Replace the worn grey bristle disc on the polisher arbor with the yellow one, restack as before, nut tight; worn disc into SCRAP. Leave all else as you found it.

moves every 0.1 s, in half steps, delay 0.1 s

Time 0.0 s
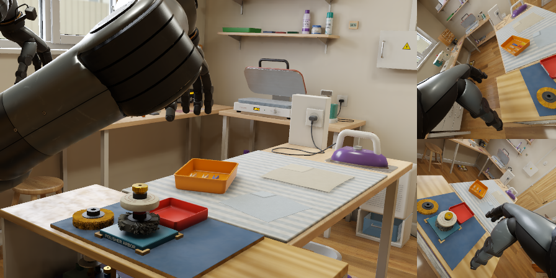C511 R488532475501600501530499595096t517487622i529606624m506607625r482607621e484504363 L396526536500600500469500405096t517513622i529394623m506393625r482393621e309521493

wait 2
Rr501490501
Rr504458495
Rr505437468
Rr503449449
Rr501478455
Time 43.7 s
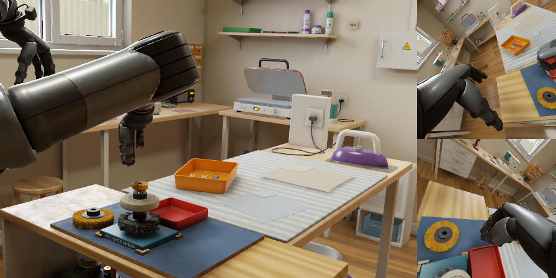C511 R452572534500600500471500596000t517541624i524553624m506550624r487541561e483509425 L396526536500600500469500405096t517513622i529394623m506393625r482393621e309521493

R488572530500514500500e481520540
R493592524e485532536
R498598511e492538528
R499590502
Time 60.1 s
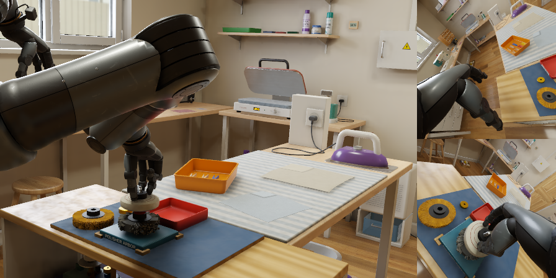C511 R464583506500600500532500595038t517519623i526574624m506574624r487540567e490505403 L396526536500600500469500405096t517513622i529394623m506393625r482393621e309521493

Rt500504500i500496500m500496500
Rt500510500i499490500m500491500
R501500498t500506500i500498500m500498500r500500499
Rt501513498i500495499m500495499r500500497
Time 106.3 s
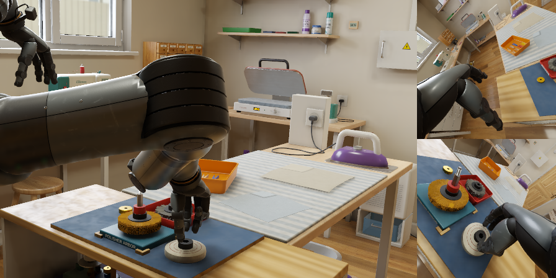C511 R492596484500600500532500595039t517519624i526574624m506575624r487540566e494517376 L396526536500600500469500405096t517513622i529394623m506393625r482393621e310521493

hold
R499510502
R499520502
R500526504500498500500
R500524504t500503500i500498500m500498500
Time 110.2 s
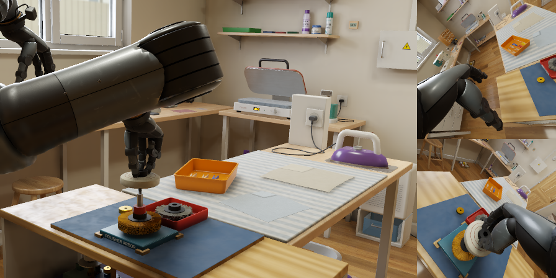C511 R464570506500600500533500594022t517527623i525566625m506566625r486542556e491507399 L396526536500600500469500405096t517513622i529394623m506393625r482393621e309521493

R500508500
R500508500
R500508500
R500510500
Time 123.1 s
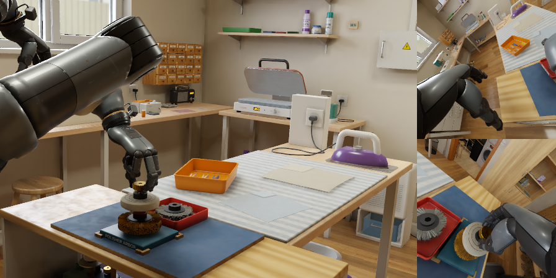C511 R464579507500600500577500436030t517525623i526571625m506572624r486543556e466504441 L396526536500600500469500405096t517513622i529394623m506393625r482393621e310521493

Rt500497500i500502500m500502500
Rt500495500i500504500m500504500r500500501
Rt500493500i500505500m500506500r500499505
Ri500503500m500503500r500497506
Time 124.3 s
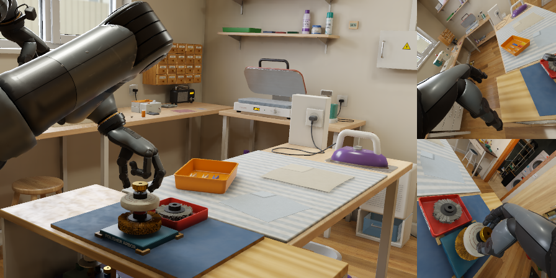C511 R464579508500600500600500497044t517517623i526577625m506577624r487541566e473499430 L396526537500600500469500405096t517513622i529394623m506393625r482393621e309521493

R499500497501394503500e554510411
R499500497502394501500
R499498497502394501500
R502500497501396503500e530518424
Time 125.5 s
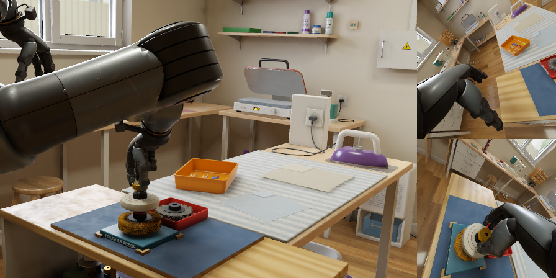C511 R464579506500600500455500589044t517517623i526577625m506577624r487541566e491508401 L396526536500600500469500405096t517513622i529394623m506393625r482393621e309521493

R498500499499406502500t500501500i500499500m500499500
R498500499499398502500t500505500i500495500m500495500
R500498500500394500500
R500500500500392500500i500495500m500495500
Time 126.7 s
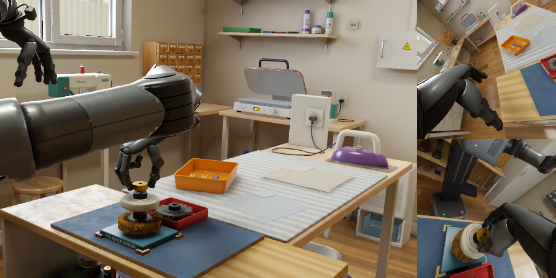C511 R464579506500600500404500471032t517518623i525568625m506565625r487541566e484524430 L396526537500600500469500405096t517513622i529394623m506393625r482393621e309521493

R501500498500608500500t501514498i499492498m500494497r500500497e538470404
R501500498500606500500t502516497i499492498m500492497
R501500498500606500500i499491498m500491497r500500497
R499502497500596500500r500500497e507466431
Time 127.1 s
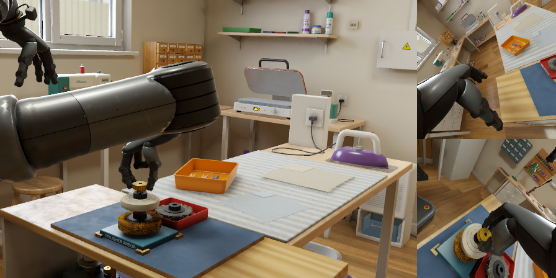C511 R464579507501600500412501548028t516521623i525567624m506565625r487541564e492518411 L396526537500600500469500405096t517513622i529394623m506393625r482393621e309521493

R499502497501584498500
R499502497500578500500m500491497r500500497
R498502496500574500500
R498502496500574500500r500501497
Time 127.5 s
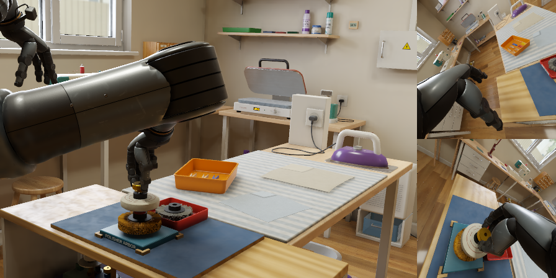C511 R464578507500600500460500592028t516521623i525567625m506565625r487541561e493513399 L396526537500600500469500405096t517513622i529394623m506393625r482393621e309521493

R497502498501576498500e498494499
R497502498501582498500
R497502498500592500500t503515497r500501498e490492539
R496502500498600499500
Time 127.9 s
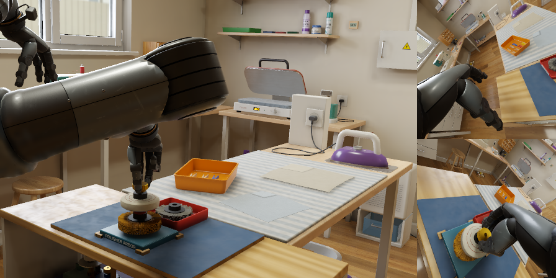C511 R464578507500600500518500598028t516521623i525567625m506565625r487542558e493512399 L396526536500600500469500405096t517513622i529394623m506393625r482393621e310521493

R496502500499604497500
R496502500499606497500e466482587
R496502500499608497500
R495500501499608497500
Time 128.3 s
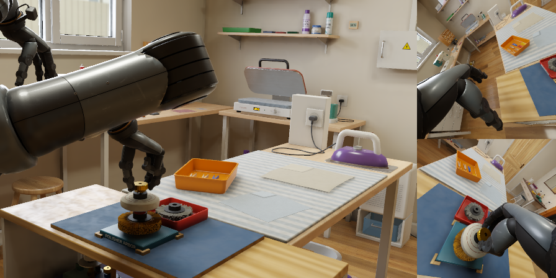C511 R464579507499600500581500558028t516521623i525567625m506565625r486542556e488509414 L396526536500600500469500405096t517513622i529394623m506393625r482393621e310521493

R496500502499608497500
R495500504498608499500e446504582
R495500504498606499500t504514498e436488574
R495500504499590497500t502507499i500496499m500496498e438478556
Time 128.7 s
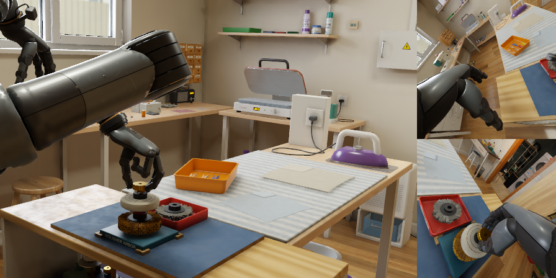C511 R465579506499600500598501480028t516521623i525567625m506565625r486542556e478509432 L396526536500600500469500405096t517513622i529394623m506393625r482393621e310521493

R495498504499568497500t500499500i500499500m500499500e454486537
R497498505501532498500i500501500m500501500
R500500504500492500500t500498500i500501500
R499500502500450500500t500497500i500501499m500500499
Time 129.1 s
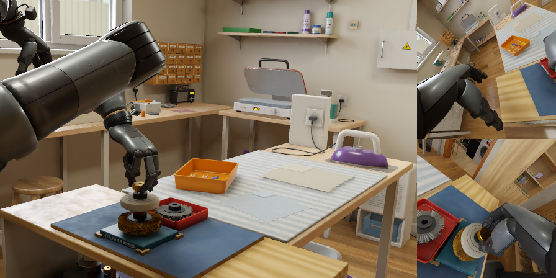C511 R464579507500600500577500436031t516521623i526569625m506568626r486542556e469506440 L396526536500600500469500405096t517513622i529394623m506393625r482393621e309521493

R498500503502416501500t500496500i500502499m500502499
R499500502502398501500t500494500i501508500m500510499r500499504e541480441
R500500500502394501500t501497500i501509500m500510499r500499505
R498500499500394500500t501500500i500505500m500507499r500500506
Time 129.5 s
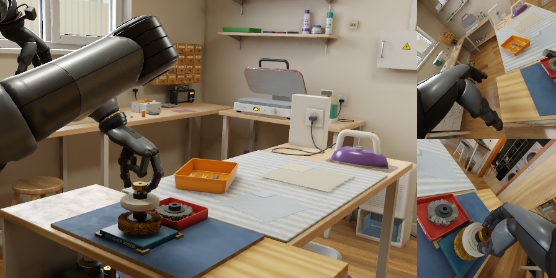C511 R464579507500600500599500486039t516517623i526573624m506573625r487542557e475503432 L395526536500600500469500405096t517513622i529394623m506393625r482393621e309521493

R501500498500394500500m500501500r500499506e549504415 L503500499
R501502498502394501500i500499500m500498500r500499505
R499500497501394503500i500499500
R499502497501394503500e531518418 L497500501
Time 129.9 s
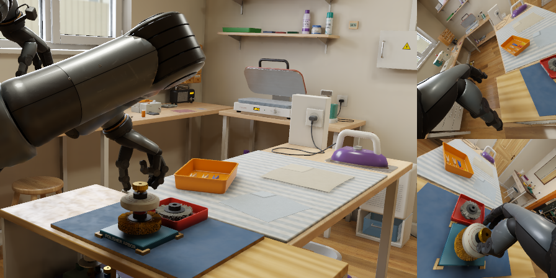C511 R463579507500600500578500563045t517517623i526578624m506578624r487541565e486504414 L396526536500600500469500405096t517513622i529394623m506393625r482393621e310521493

R500500500501396503500r500500501 L497500501
R500498500502406501500
R503498499501420503500
R505500499501428503500
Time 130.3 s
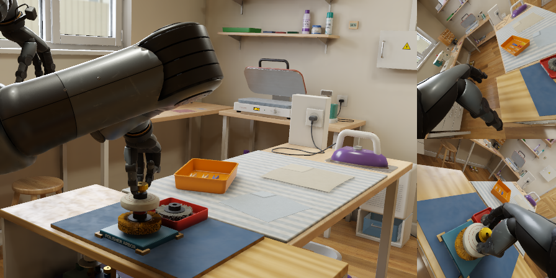C511 R463579506501600500511500599044t517517623i526577624m506577624r487541566e491508400 L396526536500600500469500405096t517513622i529394623m506393625r482393621e309521493

R503500499501430503500
R502500501500430500500
R499500502500430500500e507526523
R498500499500424500500e511546532
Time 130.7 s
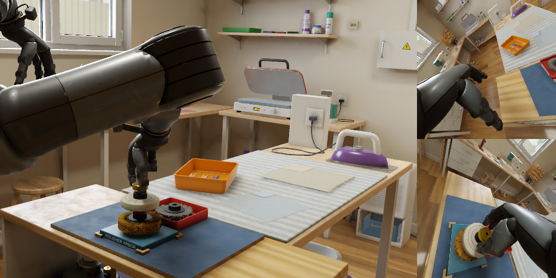C511 R464579506500600500459500591044t517517623i526577624m506577624r487541567e491509400 L396526536500600500469500405096t517513622i529394623m506393625r482393621e309521493

R501500498500412500500
R498500499499400502500t500504500i500496500m500496500
R498498499499394502500i500495500
R500500500500392500500t500504500m500496500
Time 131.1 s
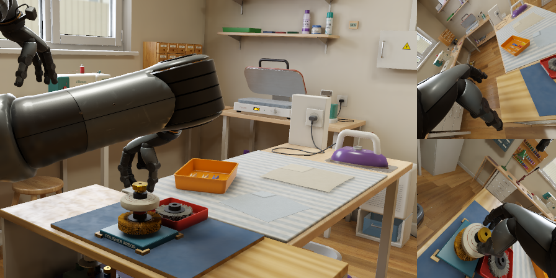C511 R464579506501600500412500547042t517517623i526576624m506576624r487541567e492518411 L396526536500600500469500405096t517513622i529394623m506393625r482393621e309521493

R500500500500392500500t500503500i500496500m500496500
R500500500498402499500t500499500i500496500m500496500e453518589
R500500500498424499500i500496500m500496500
R500500500498452499500i500496500m500496500
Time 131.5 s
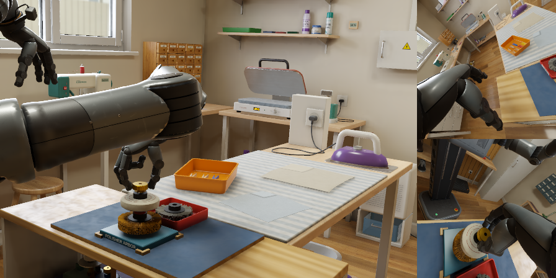C511 R464579506499600501404499471034t517520623i526571624m506571624r487541567e484524430 L396526537500600500469500405096t517513622i529394623m506393625r482393621e309521493

R501500498498478496500i500496500m500496500
R501500498499494497500i500498500m500496500
R501500498i500501500m500496500
Ri500501500m500496500
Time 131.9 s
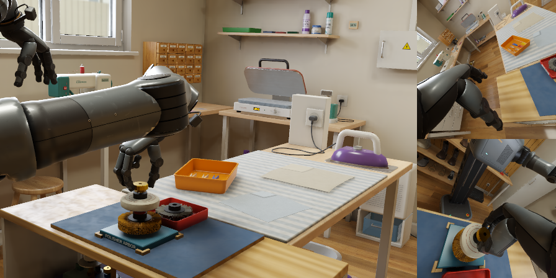C511 R464579506500600500413500450032t517519623i525568625m506566624r487541567e481525435 L395526537500600500469500405096t517513622i529394623m506393625r482393621e309521493

R503500499498506499500t500506499i500497499m500499499
R503500499499520497500t501512499i499493499m500496498r500500497
R503500499501544498500t501516497i499491498m500493497
R501500498500576500500r500500497e537482439
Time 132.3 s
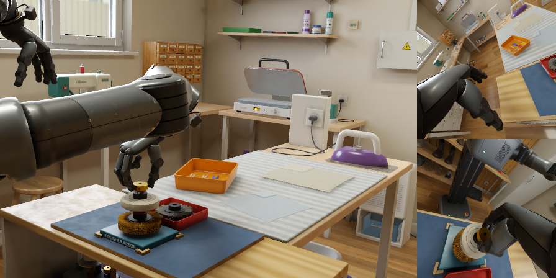C511 R464579506500600500410500456029t516521623i525568625m506566624r487541566e482525434 L395526537500600500469500405096t517513622i529394623m506393625r482393621e309521493

R501500498500598500500t502515497i499490498m500491497r500500497
R501500498500606500500r500500497
R501502498500608500500t503515497r500500497e530468404
R501502498500608500500r500500497
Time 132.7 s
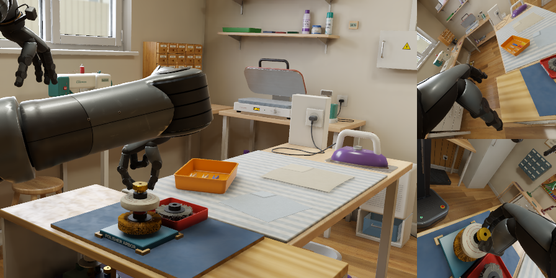C511 R464579507501600500402501522028t515522623i525567625m506566624r487541562e490521418 L396526537500600500469500405096t517513622i529394623m506393625r482393621e309521493

R502502497500602500500e509462424
R502504497500590500500r500501497
R502504497501580498500
R500504496501574498500
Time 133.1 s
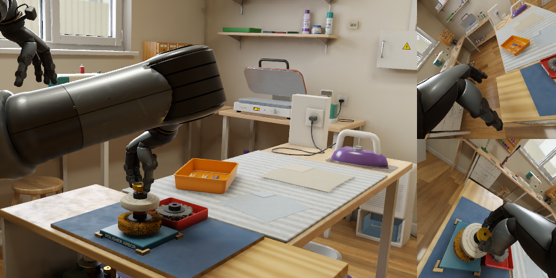C511 R464579507500600499444501583028t516522623i525567625m506565624r487541558e493513402 L396526537500600500469500405096t517513622i529394623m506393625r482393621e309521493

R500504496500574500500t503515497r500501499
R499504497500574500500
R499504497500580500500e495492511
R498504496499590497500
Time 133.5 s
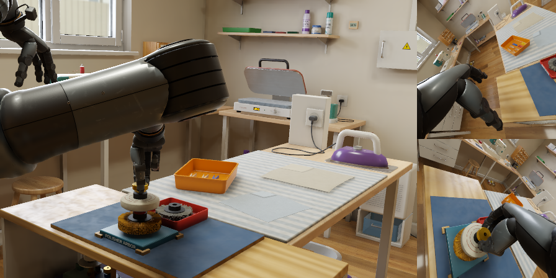C511 R464578507500600500497500600028t516522623i525567625m506565624r486542557e493512398 L396526537500600500469500405096t517513622i529394623m506393625r482393621e309521493

R497504498499598497500
R498504499498602499500
R498504499498606499500e471486586
R498504499499608497500
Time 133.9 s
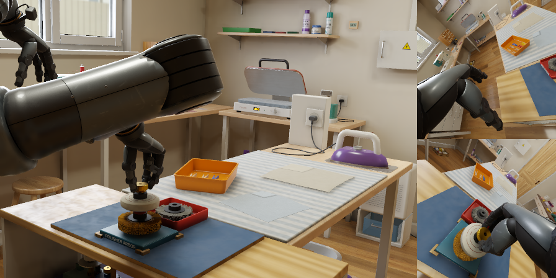C511 R465578507499600500564500577028t516522623i525567625m506565624r486542556e491511407 L396526536500600500469500405096t517513622i529394623m506393625r482393621e310521493

R498502499498608496500e455492592
R497502501497608498500
R497502501499606497500e448502581
R497502501499608497500e443496575
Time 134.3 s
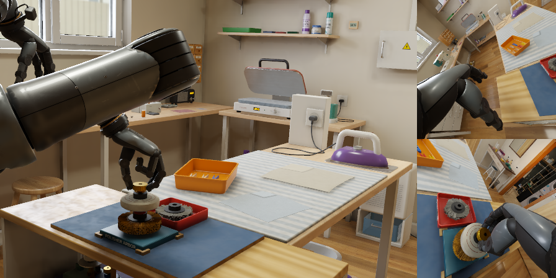C511 R465579506499600500600501507028t516522623i525567625m506565624r486542556e482509426 L396526536500600500469500405096t517513622i529394623m506393625r482393621e309521493

R496502502498598499500t502510499i500495499m500496499e435480564
R498500503498574499500t500502500i500499500m500499500e447482545
R498500503498542499500t500499500i500501500m500501500
R499502502500504500500t501498500i500501500
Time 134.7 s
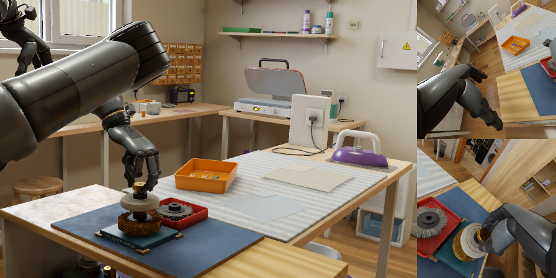C511 R464579506500600500581500441029t515521624i525567625m506566625r486542556e470506439 L396526536500600500469500405096t517513622i529394623m506393625r482393621e309521493

R499502502500464500500t501498500i500502500m500501500
R499500502500426500500t501497500i500502500m500501500
R499498502500402500500t500493500i501509499m500510499r500499503e538480446
R500500500500394500500t500496500m500511499r500498506
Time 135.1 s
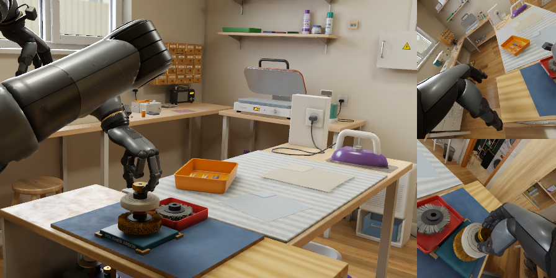C511 R464579507500600500592500461034t516519624i526570625m506569625r486542556e473505436 L396526537500600500469500405096t517513622i529394623m506393625r482393621e309521493

R498500499499394502500t501499500i501505499r500498506
R498502499501394503500i500501500m500502500r500499506e548502417
R501502498501394503500m500499500r500500504
R499500497502394501500t500501500r500500503
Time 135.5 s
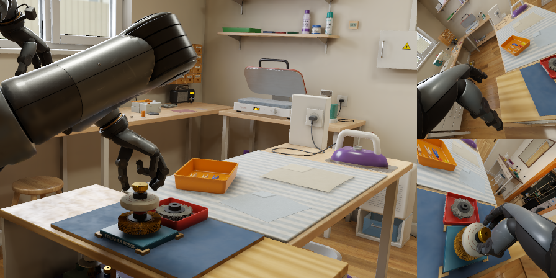C511 R464579507500600500591500541046t517516624i526577624m506579624r487540563e483504420 L396526537500600500469500405096t517513622i529394623m506393625r482393621e309521493

R501500498502396501500r500500502e534518418
R501500498501398503500
R500500500501402503500
R503500499501414503500
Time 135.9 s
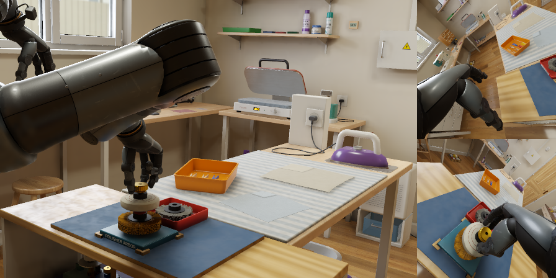C511 R463579506501600500534500594045t517516624i526577625m506578624r487540566e491507402 L396526536500600500469500405096t517513622i529394623m506393625r482393621e309521493

R504500500501426503500
R503500502499430502500
R502498501500432500500
R500498500502430501500e506522518
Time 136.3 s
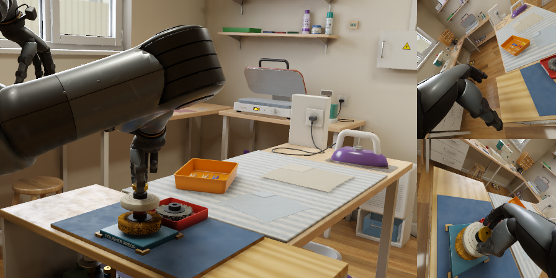C511 R464579506500600499475501597044t517516624i526577625m506578624r487540567e492508399 L396526536500600500469500405096t517513622i529394623m506393625r482393621e309521493

R498500499500426500500e510542530
R501500498500416500500
R501500498499404502500t500503500i500497500m500498500
R497500501499396502500t500505500i500495500m500496500
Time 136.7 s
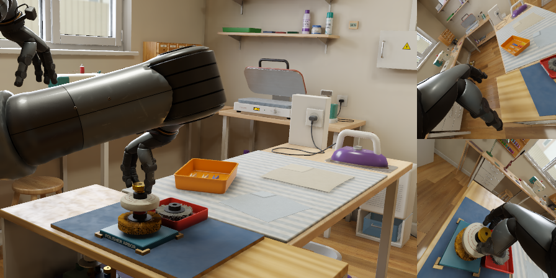C511 R464579506501600500427501568044t517516624i526577625m506578624r487540567e493515405 L396526536500600500469500405096t517513622i529394623m506393625r482393621e309521493

R497500501499392502500m500496500
R500500500500392500500t500504500i500495500m500496500
R503500499500396500500t500499500i500495500m500496500e454524594
R501500498498416499500i500495500m500496500
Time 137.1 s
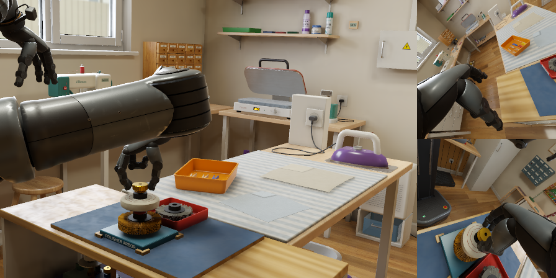C511 R464579506500600501400500495035t517521624i526572625m506573624r487540567e488523424 L396526537500600500469500405096t517513622i529394623m506393625r482393621e309521493

R500500500498446496500i500495500m500496500
R501500498498486496500i500501500m500496501
R502500497499524497500i500501500m500496501
R504502498499566497500m500495500e532484447
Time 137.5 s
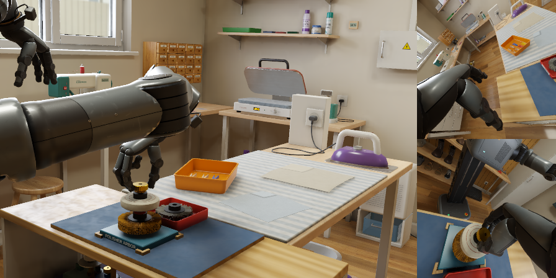C511 R464579506500600500411500455033t517519624i525568625m506568624r487540567e482525434 L395526537500600500469500405096t517513622i529394623m506393625r482393621e309521493

R501502498500594500500t500502500i500499500m500499500
R501500498500604500500t500508499i500496499m500496498r500500499
R501500498500608500500t501513497i499493498m500494497r500500497e534468406
R501500498500608500500t502516497i499492498m500491496
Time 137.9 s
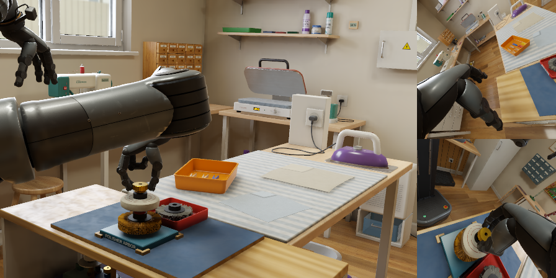C511 R464579506501600500401501515031t516521624i525569625m506568625r487540566e490522419 L396526536500600500469500405096t517513622i529394623m506393625r482393621e309521493

R501500498500602500500r500500497e511462420
R501500498500592500500r500500497
R501500498501582498500r500500497
R501500498501576498500r500500497
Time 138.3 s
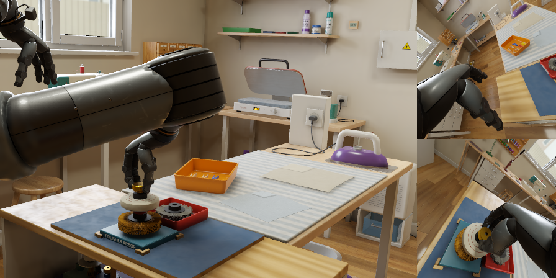C511 R464579506501600499439501579028t516523623i525568624m506568625r487540563e493514403 L396526537500600500469500405096t517513622i529394623m506393625r482393621e309521493

R500500500500574500500
R500500500502574501500r500501497
R500500500501576498500e498494503
R500502500499584497500
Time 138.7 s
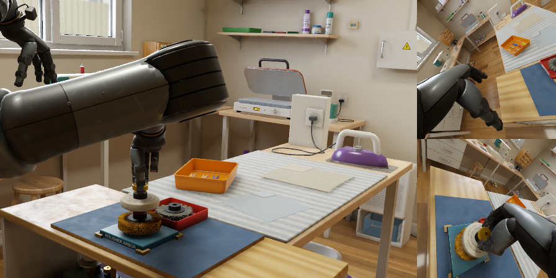C511 R464579506500600499491501600028t517523623i525568624m506567625r487541559e493513398 L396526537500600500469500405096t517513622i529394623m506393625r482393621e309521493

R500502500501594498500r500501499e489492545
R500500500501602498500
R500500500499606497500
R500500500499606497500e465486589
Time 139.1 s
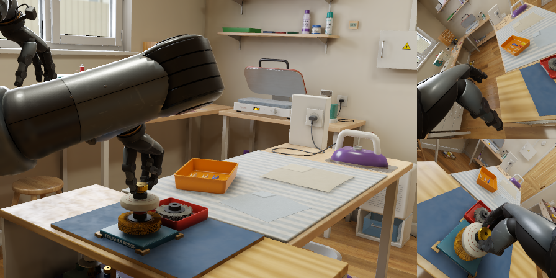C511 R464579507500600500557500582028t517523623i525568624m506567625r487542557e491511406 L396526536500600500469500405096t517513622i529394623m506393625r482393621e309521493

R500500500499606497500
R502500501498608499500e452494590
R502500501498608499500
R500500500498608499500e447504575
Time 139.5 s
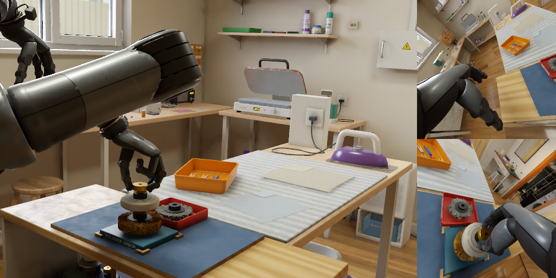C511 R464579507500600500599500515028t517522623i525568624m506567624r487542557e483509425 L396526536500600500469500405096t517513622i529394623m506393625r482393621e309521493

R500500500498604499500t501512498i500495499m500493498r500501499e437486565
R499498502498584499500t501504499i500498499m500497499e438472549
R499498502500560500500t501500500i500501500m500501500r500499500e450472533
R499498502500532500500t501499500i500501500r500499501
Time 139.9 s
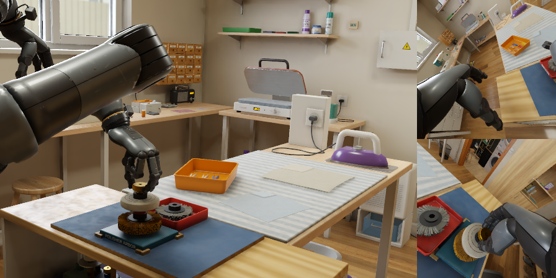C511 R465579507500600500583500444029t516522623i525568624m506568625r486543556e470507439 L396526537500600500469500405096t517513622i529394623m506393625r482393621e310521493

R499498502500510500500t501498500i500502500m500501499
Rt500497500i500502500m500501499
R498498499t500495500i501506500m500505500r500500501
Ri501507500m500509500r500499505
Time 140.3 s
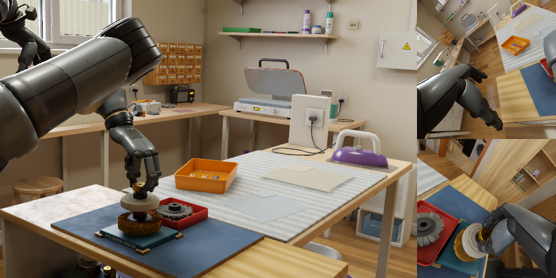C511 R465579507501600500574499433034t517520623i526570624m506570624r487542557e467505441 L396526536500600500469500405096t517513622i529394623m506393625r482393621e309521493

Rt500498500m500506500r500498506
Rr500499506
R500500500500498500500r500500504
R500500500500484500500r500500503e491480495
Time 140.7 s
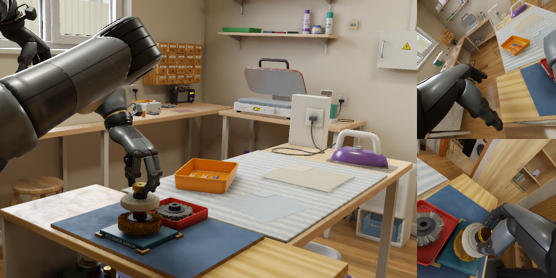C511 R464579507501600500574500433044t516516623i526577624m506577625r487540563e467505441 L396526537500600500469500405096t517513622i529394623m506393625r482393621e309521493

R500500500502462501500e496468484
R498500499502432501500
R499500497499406502500
R501500498499396502500
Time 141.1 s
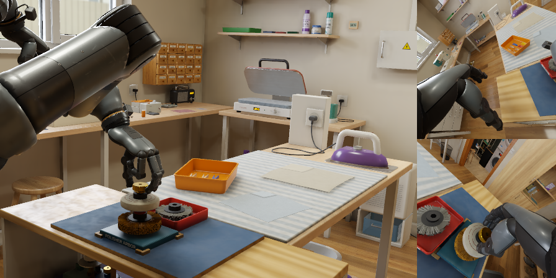C511 R464579507500600501591500458044t516516623i526577624m506577625r487540566e468500437 L395526537500600500469500405096t517513622i529394623m506393625r482393621e309521493

R501500498502394501500
R498500499502394501500
R498502499500394500500
R498502499502394501500e549520413
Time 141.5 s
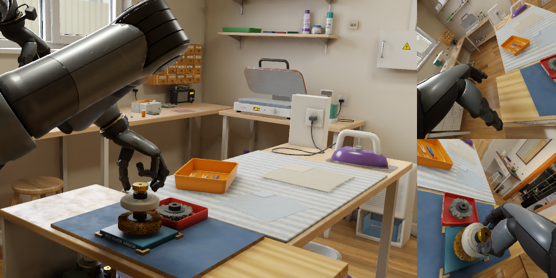C511 R464579507500600500593500537044t516516623i526577624m506577625r487540566e480499421 L396526536500600500469500405096t517513622i529394623m506393625r482393621e309521493

R499500497501396503500
R501498498501396503500
R503500499501400503500e518514443
R503500499501414503500
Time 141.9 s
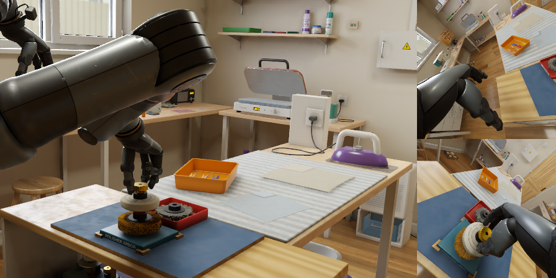C511 R463579506501600499538500593044t516516623i526577624m506577625r487540566e489504403 L396526536500600500469500405096t517513622i529394623m506393625r482393621e309521493

R502498501501426503500
R502500501502430501500
R502500501502432501500e508518507
R501500498500432500500e512534514
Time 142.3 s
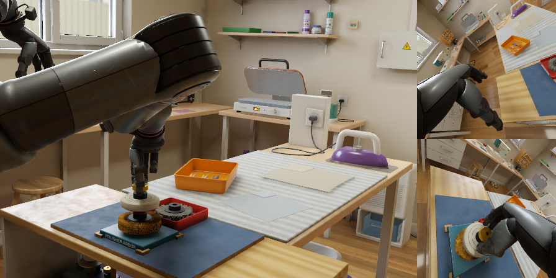C511 R464579506500600500478500598044t516516623i526577624m506577625r487540566e490505399 L396526536500600500469500405096t517513622i529394623m506393625r482393621e309521493

R501500498500430500500e512542523
R500500500500418500500e509550538
R498498499499406502500t500501500i500499500m500499500
R498500499499398502500t500505500i500496500m500495500
